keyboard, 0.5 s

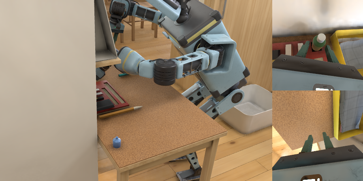R -123 667 1711, -21 98 -3, -85 -20 -48, 35. L -234 746 1364, -72 69 -11, -16 -1 99, 54. Base. Camera 796, 2 50 87, 100 -4 0

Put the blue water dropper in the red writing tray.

L> d21 r5 w4
